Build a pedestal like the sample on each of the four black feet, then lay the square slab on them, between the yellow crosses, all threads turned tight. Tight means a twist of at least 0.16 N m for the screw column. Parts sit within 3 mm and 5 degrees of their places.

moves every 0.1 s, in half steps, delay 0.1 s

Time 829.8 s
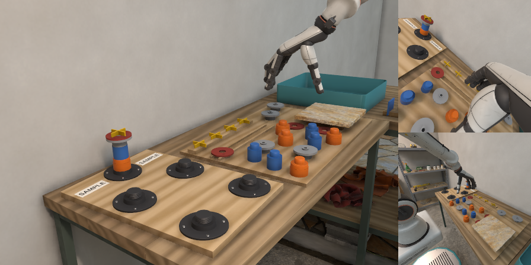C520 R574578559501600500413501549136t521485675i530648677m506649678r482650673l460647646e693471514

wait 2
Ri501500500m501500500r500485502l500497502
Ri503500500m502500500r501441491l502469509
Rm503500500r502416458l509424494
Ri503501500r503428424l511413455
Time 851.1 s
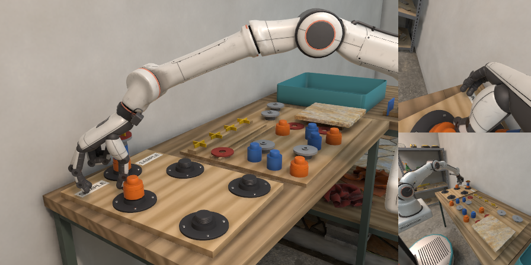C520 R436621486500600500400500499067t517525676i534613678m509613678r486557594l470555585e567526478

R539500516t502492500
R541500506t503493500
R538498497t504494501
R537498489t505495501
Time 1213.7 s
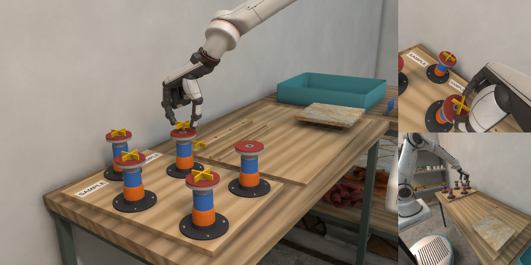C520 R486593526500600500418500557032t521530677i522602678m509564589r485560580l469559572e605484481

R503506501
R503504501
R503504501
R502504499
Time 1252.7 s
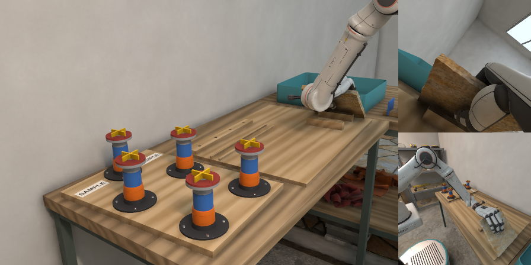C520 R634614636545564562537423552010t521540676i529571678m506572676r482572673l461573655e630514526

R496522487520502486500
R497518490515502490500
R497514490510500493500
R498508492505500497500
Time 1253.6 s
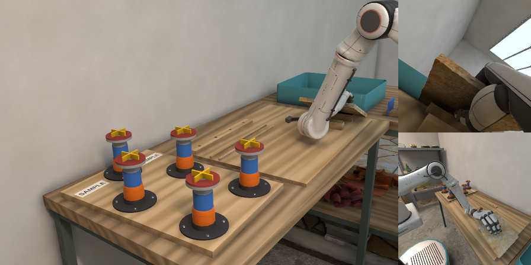C520 R633617635552547571527412539010t521541676i529573678m506573677r482572673l461573655e625526530

R480452477497496504500
R472436471501496502500
R464422464503494501500t503532490i500486494r500499499
R461416457504490500500
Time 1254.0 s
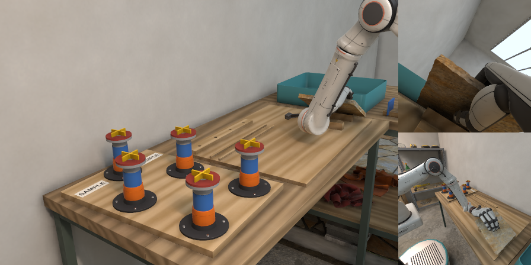C520 R629610630550548573526412540011t521536677i529568677m506569675r483568671l461573655e624517524

R456418451505486497500
R449418442505484497500i498489495
R445426438505482497500
R442434433506480499500
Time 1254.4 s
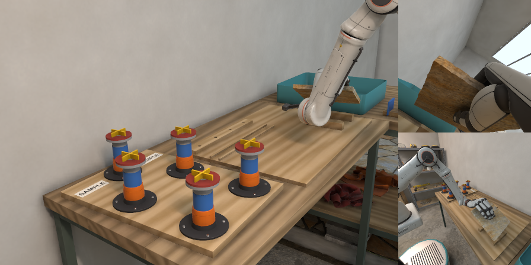C520 R619595620542544579520410539011t521536677i530567677m506569675r483570671l461573655e624505513

R442448433506478499500
R437450431505474497500
R439458430505474497500
R439462430506474499500
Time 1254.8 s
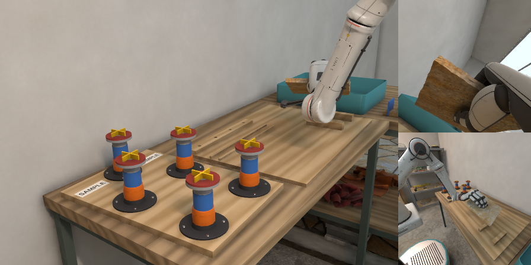C520 R606586606527541587512409539011t521536677i529567677m506569675r483570671l461573655e624497503

R438468428506474499500
R438470428506472499500
R438472428504472500500
R438474428504472500500
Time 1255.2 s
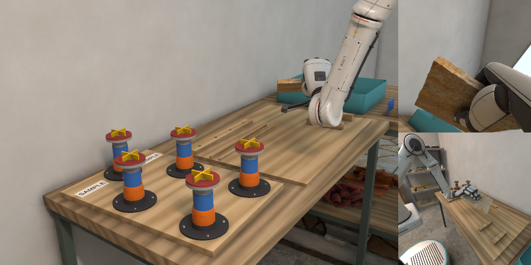C520 R592582591510537592503407537011t521536677i529567677m506569675r483570671l461573655e623493494

R438476428505472502500
R438480428505474502500
R436478429503474501500
R438480428503474501500
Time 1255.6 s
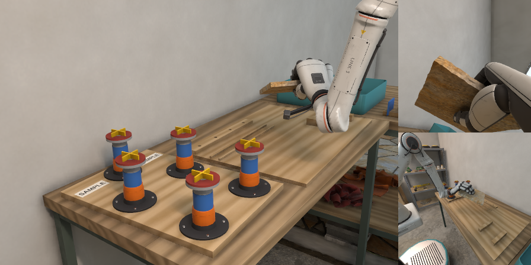C520 R577579576491534594497406534011t521536677i529567677m506569675r483570671l461573655e621491487

R438480428503474501500
R439484430503476501500
R437482431504476503500
R439484430504478503500
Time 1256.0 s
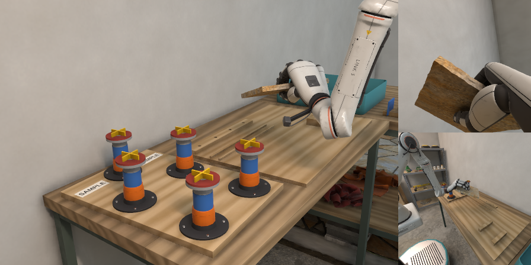C520 R562577560474532591491405531011t521536677i529567677m506569675r483570671l461573655e619490480

R439484430503478501500
R439486430503478501500
R439488430501478502500
R440488432501478502500
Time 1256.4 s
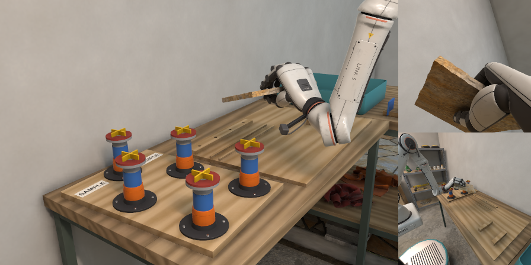C520 R547575545460530587487405527011t521536677i529567677m506569675r483570671l461573655e617491474

R440488432501480502500
R440490432501480502500
R440490432500480500500
R440490432500480500500
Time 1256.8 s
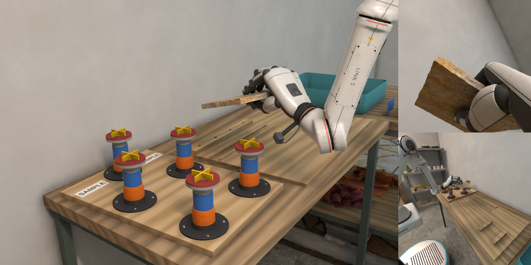C520 R532575530448529580484404524011t521536677i529567676m506569675r483570671l461573655e614493468

R442490433501482502500
R440494434501482502500
R440494434501480502500
R440494434500480500500
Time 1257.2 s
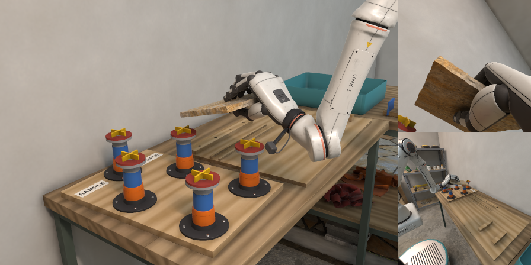C520 R517575515437527573482404521011t521536677i529567676m506569675r483570671l461573655e610496463

R440494434500482500500
R440496434501482502500
R447498437501482502500
R450500444499482503500
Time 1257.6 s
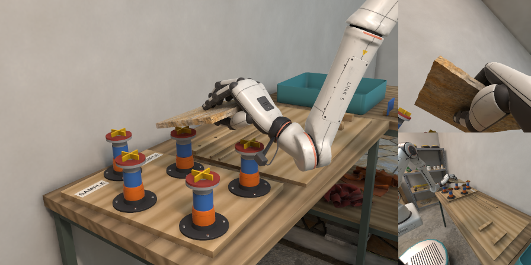C520 R502577500428526565480403517011t521536677i529567676m506569675r483570671l461573655e606500458

R459502453499486503500
R469508464501488502500
R481512476
R493514490501496502500
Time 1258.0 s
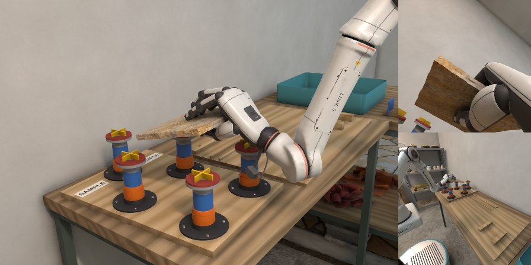C520 R493580490422525558480403515011t521536677i529567676m506569675r483570671l461573655e602506456

R502506499
hold
hold
hold
